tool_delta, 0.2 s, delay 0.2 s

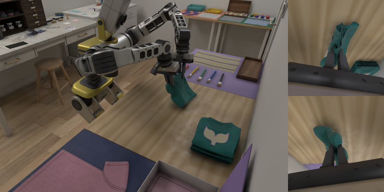R 137 534 909, 27 95 13, -84 16 52, 10. L 203 539 997, 0 96 -29, 85 -15 -51, 10. Base. Camera 660, 0 56 83, 100 -1 0

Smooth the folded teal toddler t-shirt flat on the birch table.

R507537520500500500498 L504462518499500500497 B500500500
